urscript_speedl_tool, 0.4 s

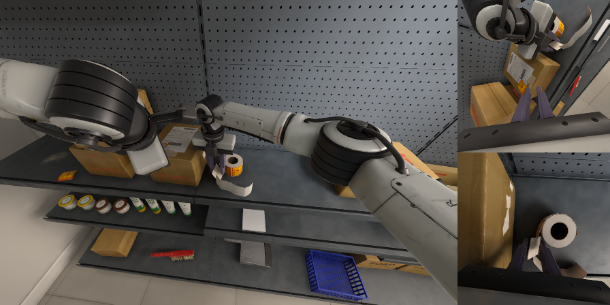R -44 434 396, 1 100 9, 98 0 -21, 31. L -178 263 306, -18 77 61, 42 62 -66, 17. Base. Head 5 41. Camera 1370, 0 66 75, 100 0 0

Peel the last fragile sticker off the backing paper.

speedl(in_tool([0.000, 0.000, 0.001, 0.00, 0.00, 0.00]), a=5) # right
rq_move(255) # right
speedl(in_tool([0.051, 0.087, -0.009, -0.01, 0.13, -0.69]), a=5) # left
rq_move(221) # left
set_base([0.000, 0.000, 0.000])
set_head([0.00, 0.00])
